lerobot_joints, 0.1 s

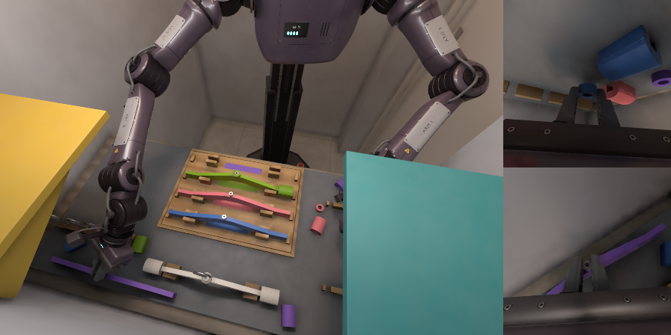R joints 48 48 -52 53 -22 -43 -84, 689 -560 964, 53 -53 -67, -71 -71 0, 11. L joints 62 30 -91 78 -34 -53 -54, 644 156 908, 65 18 -74, -26 97 1, 25. Torso joints 851. Base. Camera 785 -167 1595, -54 1 -84, 2 100 -1
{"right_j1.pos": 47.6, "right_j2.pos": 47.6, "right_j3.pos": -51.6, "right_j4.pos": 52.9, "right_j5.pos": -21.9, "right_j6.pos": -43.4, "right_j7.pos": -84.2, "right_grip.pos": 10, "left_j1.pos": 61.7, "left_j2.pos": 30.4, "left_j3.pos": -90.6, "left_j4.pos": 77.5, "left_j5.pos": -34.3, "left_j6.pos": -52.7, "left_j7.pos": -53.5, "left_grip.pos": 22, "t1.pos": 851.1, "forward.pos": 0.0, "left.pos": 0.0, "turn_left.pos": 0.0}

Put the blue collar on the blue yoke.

{"right_j1.pos": 47.7, "right_j2.pos": 47.4, "right_j3.pos": -51.6, "right_j4.pos": 52.6, "right_j5.pos": -22.0, "right_j6.pos": -43.3, "right_j7.pos": -84.2, "right_grip.pos": 0, "left_j1.pos": 62.2, "left_j2.pos": 27.3, "left_j3.pos": -88.7, "left_j4.pos": 79.1, "left_j5.pos": -38.8, "left_j6.pos": -55.2, "left_j7.pos": -53.4, "left_grip.pos": 0, "t1.pos": 851.0, "forward.pos": -0.2, "left.pos": 0.0, "turn_left.pos": 0.0}
